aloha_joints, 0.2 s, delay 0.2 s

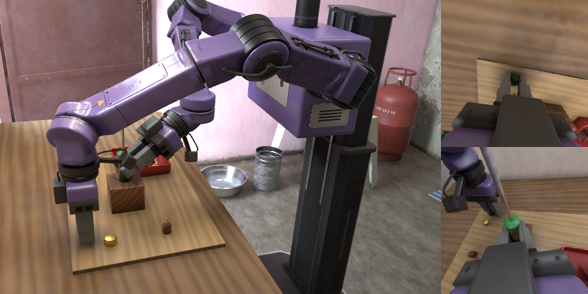R joints 113 -16 59 84 30 65 -88, 548 205 98, 82 28 -50, 33 -94 0, 21. L joints 116 20 20 59 -10 -73 29, 637 317 27, 0 0 -100, 4 -100 0, 19. Torso joints 657. Base. Camera 633 1028 521, -31 -86 -41, -95 31 5
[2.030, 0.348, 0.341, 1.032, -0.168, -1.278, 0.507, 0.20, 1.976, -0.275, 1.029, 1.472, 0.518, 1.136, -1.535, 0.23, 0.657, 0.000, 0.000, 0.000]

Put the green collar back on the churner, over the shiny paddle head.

[2.166, 0.365, 0.377, 1.031, -0.122, -1.469, 0.586, 0.15, 1.975, -0.274, 1.029, 1.472, 0.517, 1.135, -1.535, 0.00, 0.656, 0.000, 0.000, 0.000]
